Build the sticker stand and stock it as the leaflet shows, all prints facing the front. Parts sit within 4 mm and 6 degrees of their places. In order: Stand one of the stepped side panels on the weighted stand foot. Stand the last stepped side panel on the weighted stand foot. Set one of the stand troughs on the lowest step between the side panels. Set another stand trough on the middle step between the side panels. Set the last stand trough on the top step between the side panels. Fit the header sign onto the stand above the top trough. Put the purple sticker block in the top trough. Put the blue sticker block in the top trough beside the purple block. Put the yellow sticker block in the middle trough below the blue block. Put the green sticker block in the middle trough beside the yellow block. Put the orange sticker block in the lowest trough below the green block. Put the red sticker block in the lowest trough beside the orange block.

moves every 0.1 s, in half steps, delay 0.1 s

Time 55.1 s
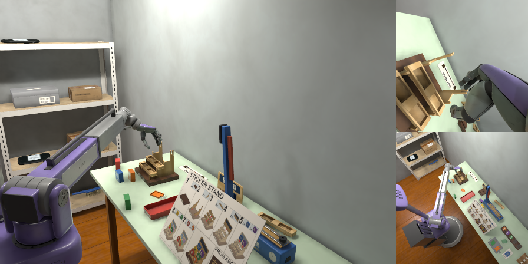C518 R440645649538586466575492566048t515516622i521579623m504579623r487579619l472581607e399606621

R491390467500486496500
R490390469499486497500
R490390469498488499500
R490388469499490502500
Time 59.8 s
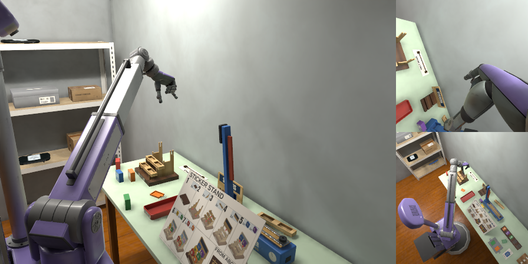C518 R469572598533590472559504581065t515490622i516603619m506537587r491531578l481532570e434536568

B517433500
B517432500
B518431501
B518429501
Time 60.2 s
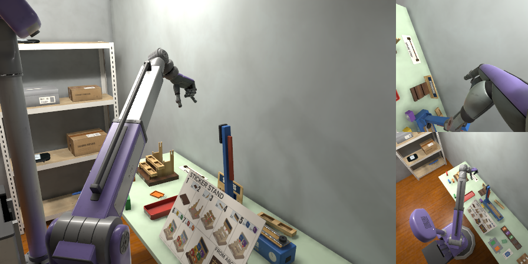C518 R492572579533590472559504581065t515490622i516603619m506537587r491531578l481532570e456536549

B518429500
B518429500
B517430500
B517430500
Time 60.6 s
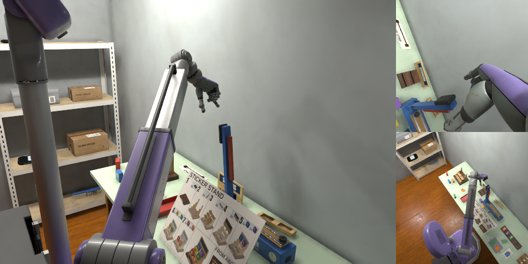C518 R516572558533590472558504581065t515490622i516603619m506537587r491531578l481532570e480536528

B517431500
B517434501
B517435501
B516438500
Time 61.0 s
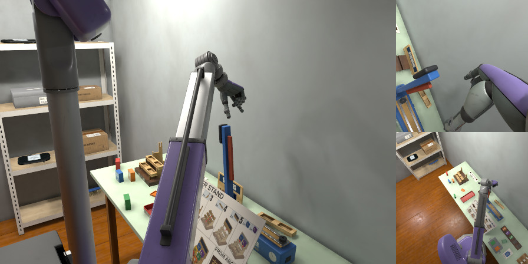C518 R539572538533590473558504581065t515490622i516603619m506537587r491531578l481532570e504536507

B514441500
B513446500
B513449500
B512453500
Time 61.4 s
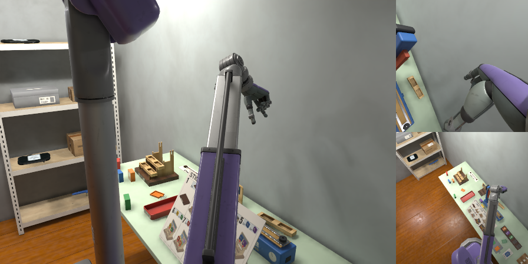C518 R559572521533590473558504581065t515490622i516603619m506537587r491531578l481532570e524536490

B511457500
B510462500
B508467500
B507472500
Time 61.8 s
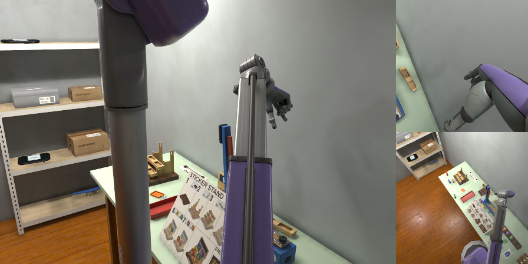C518 R575572508533590473558504581065t515490622i516603619m506537587r491531578l481532570e541536475

B506477500
B504483501
B502489501
hold
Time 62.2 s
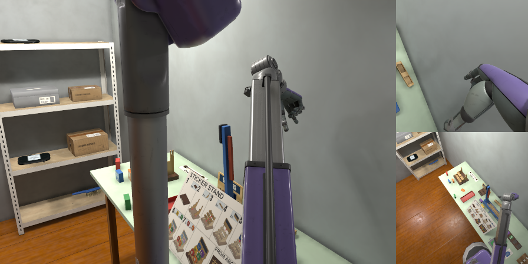C518 R580572502533590473558504581065t515490622i516603619m506537587r491531578l481532570e546536470

hold
hold
hold
hold
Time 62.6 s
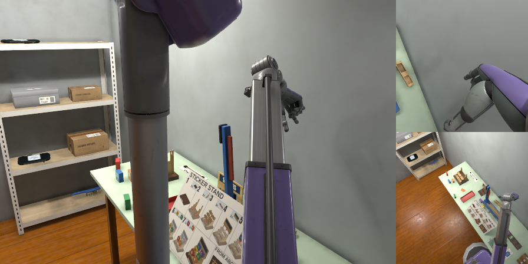C518 R580572502533590473558504581065t515490622i516603619m506537587r491531578l481532570e547536470

R500512500501494498500t500502500i499498501
R501530505499486497500t500506500i499495502
R501552510500478496500t500509500i499492502
R503568515499472495500t500511500i500490503
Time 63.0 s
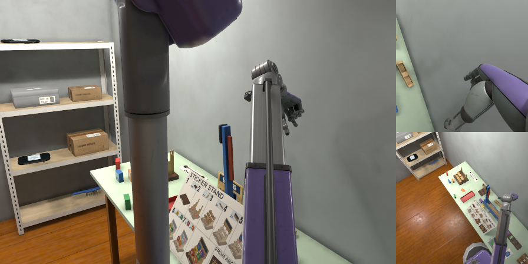C518 R580576503536590475553503585059t515494622i515600620m506537587r491531578l481532570e547539469

R502580520499466495500t500511500i500490502
R504584521500464496500t500511500i500492502
R502588520500464496500t500510500i500492501
R502588520499464497500t500509500i500492501
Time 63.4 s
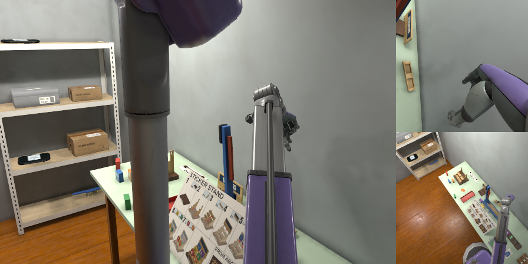C518 R581594508544588484531502595041t515507622i515589622m506537587r491531578l481532570e549555466

R501588522500462500500
R504588521499462502500t501500500i500495500
R506588522499464502500t500499500i500490500m500499499r500500498l501500499
R505588524500464504500t500494500i500499500m501500500r500500499l501500500
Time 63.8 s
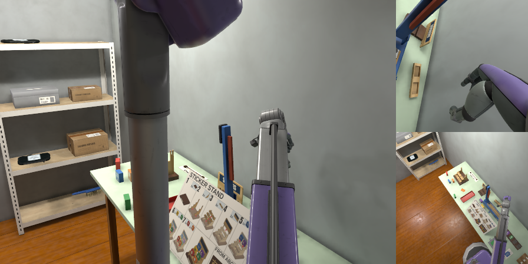C518 R582613514548587495504504600031t515513622i515581623m506537587r491531578l481532570e554572465

R506588522500464504500t500499500i500501500r500499500
R506588522499464506500t500503500m500500501r500500501
R506588525499464509500
R506588525498464511500
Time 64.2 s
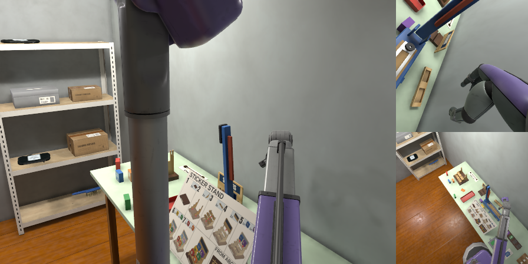C518 R583632520545589506478505597031t515512622i515580623m506536587r491531578l482532570e562587466

R507588523498464511500
R507586523497466512500
R508584526494468518500
R509582524493470519500
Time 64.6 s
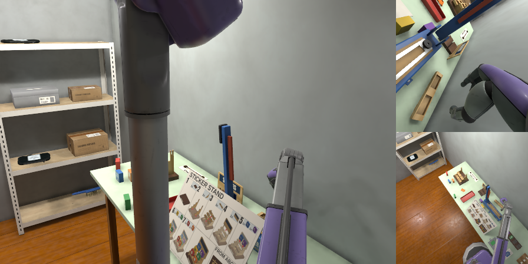C518 R584652526535593514454504589029t515514622i515580623m506536587r491531579l482532570e573603471

R509582524495472520500
R509580519493476519500
R506566513495484513500
R502546504498492508500
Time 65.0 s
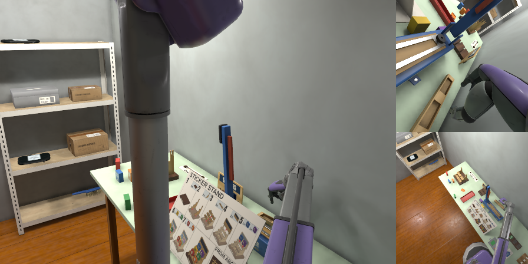C518 R585671531519597514437501577029t515514622i515580623m506536587r491531579l482532570e587620481

R498522499
hold
hold
hold
hold
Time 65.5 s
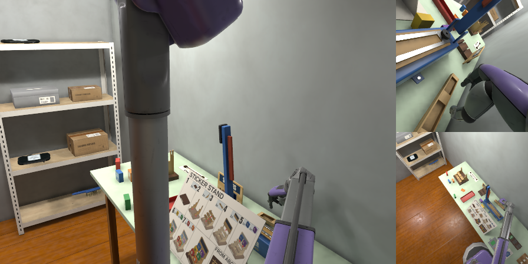C518 R585674531517598514436500577029t515514622i515580623m506536587r491531579l482532570e588623482

hold
hold
R499496497
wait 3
R498510499
R497524501501498498500
R500540500
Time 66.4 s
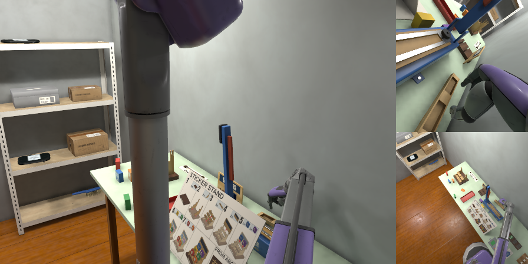C518 R585676531517598514436500577029t515514622i515580623m506536587r491531579l482532570e588624482

R500546500
R499546497
R499538497t500501500i500497500
R499528497t500504500i500494500
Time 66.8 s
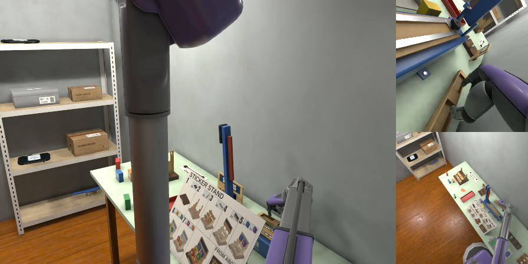C518 R585686532517597515435500576029t515514622i515580623m506536587r491531579l482532570e588632482

R499520497
R499508497i500495500
Ri500496500
Rt500502500i500496500
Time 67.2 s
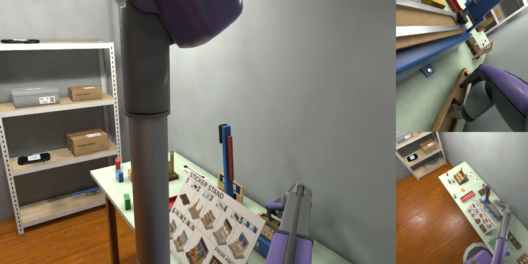C518 R585690532517597515435500576022t515518622i516574623m506536587r491531579l482532570e587637482

Ri500496500
Rt499505500i499496500
Rt500505500i500496500
Rt500506500i500495500
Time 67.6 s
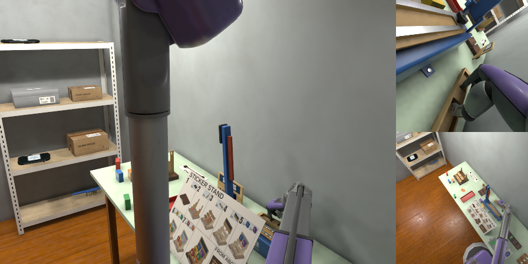C518 R585690532517597515435500576017t515521622i515569623m506536587r491531579l482532570e587637482

Rt500506499i500494499
Rt500506499i500494499
Rt501509498i501491499m500500499r500500498l500500499
Rt502518494i503482496m500498496r500499496l501499497
Rt502525491i504475493l502499496
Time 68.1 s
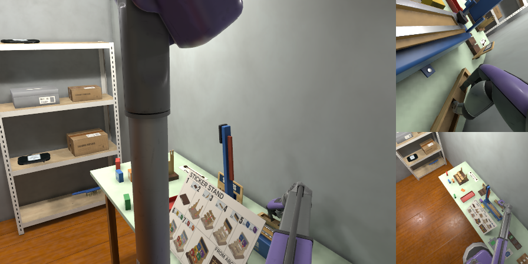C518 R585690532517597515435500576011t515525622i515566623m506536587r491531578l482532570e587637482

Rm500498496r500499496
Rt502525491i504475492m500498496r500499496l502500496
Rm501498496r500499496l501499496
Rm501499496r500499496l501499496
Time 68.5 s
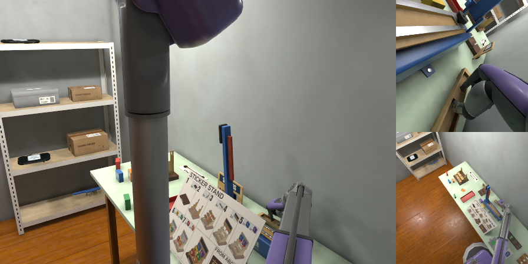C518 R585690532517597515435500576008t515526622i515564623m506533581r492530573l483531564e588637482

R499482497m500499496r500499496l501499496
R500460496m500499496r500499496l501500497
R499434486506500497500m500499496r500499496l501500497
R500414472511500493500m500499496r500499496
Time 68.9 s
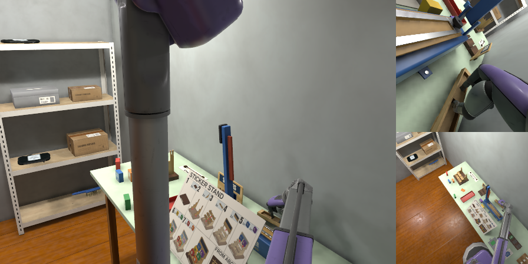C518 R585682531518597516435499576008t515526622i515564623m507532576r492529569l484530559e587631480

R499404458513500489500
R498402448516500489500m500500497r500500496l500501499
R498402443516502489500
R501402443515502490500
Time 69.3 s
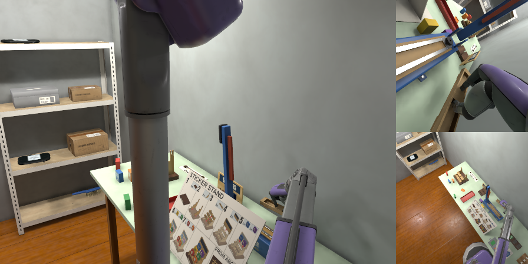C518 R585665523525593525435497576007t515526622i515564623m507532573r492528566l484530557e584619470

R502404441514502492500m500501498r500500497
R504404442510500494500
R504404442509500496500
R504404442508502498500
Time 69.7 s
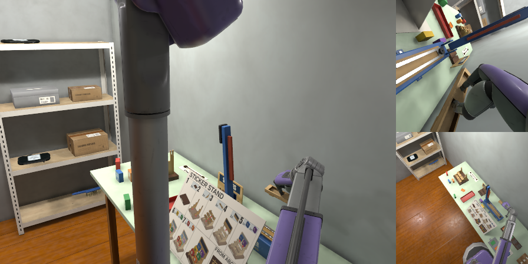C518 R586644511530589534436493576008t515526622i515564623m507533571r492528565l483531557e581604454

R502404441508502498500
R504404442505502499500
R504406442505502499500
R504406442505502499500
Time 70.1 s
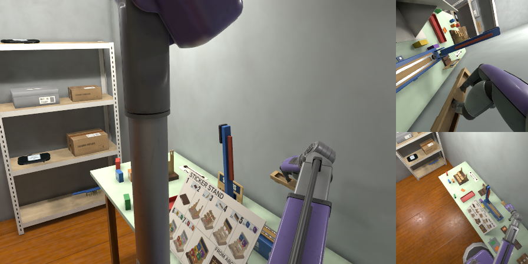C518 R586624499532587538437490577008t515526622i515564623m507533571r492528564l483531557e580589440

R505406440507502500500
R505404440
R504406442504500500500
R504406442504500500500
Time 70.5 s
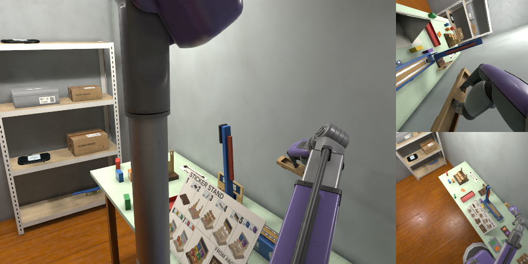C518 R587604487532585541437487577008t515526622i516564623m507533571r492528564l483531557e580574428

R504406442504502500500
R504404442504502500500
R506408443506502501500
R505414447
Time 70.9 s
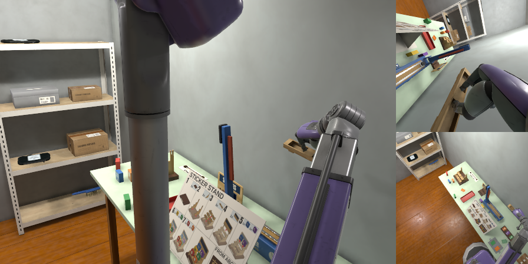C518 R588582474533583545438483577008t515526622i516564623m507533571r492528564l483531557e580556414

R504430458504500500500
R503452472503500499500
R503474483
hold
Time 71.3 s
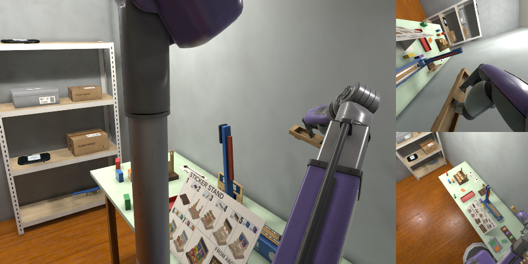C518 R589571468533582546438482577008t515526622i516564623m507533571r492528564l483531557e580547408

hold
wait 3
R502500497
Rt504526490m500500499
hold
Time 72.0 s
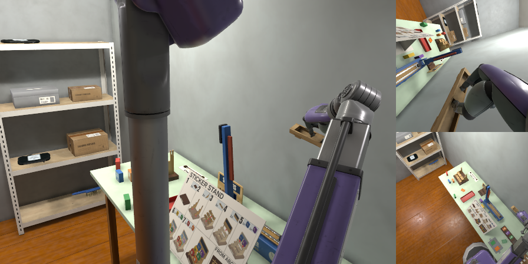C518 R589571468533582546438482577008t515526622i516564623m507533571r492528564l483531557e581547408

hold
B500501500
B499503500
Rt502525491 B499507500
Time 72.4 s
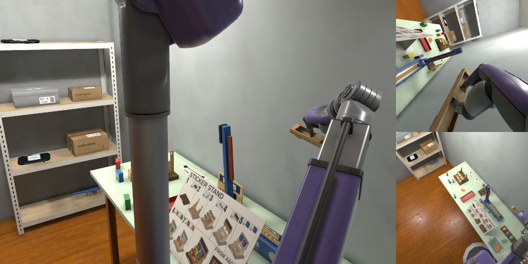C518 R589571468533582546438482577008t516526622i516565623m507533570r492528564l483531557e581547408

B498511500
B497515500
B497519500
B496523500
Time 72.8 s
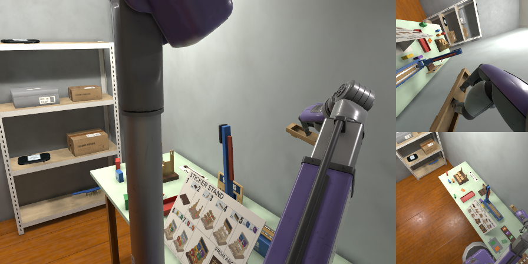C518 R586571471533582546438482577008t516526622i516565623m507533570r492528564l483531557e577547411

B495527500
B495531500
B494534500
B493537500
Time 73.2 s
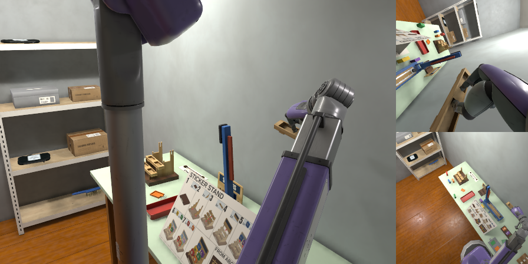C518 R577571479533582546438482577008t516526622i516565623m507533570r492528564l483531557e569547420

B493540500
B493543500
B492547501
B491551501
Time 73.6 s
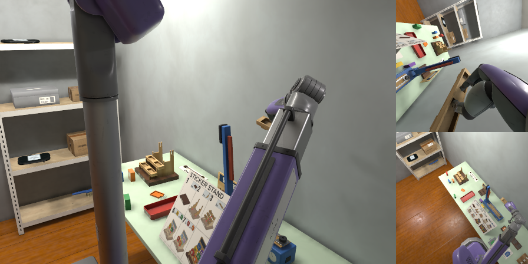C518 R565571492533582546438482577008t516526622i516565623m507533570r492528564l483531557e557547432

B491553500
B490554500
B490557500
B489560500
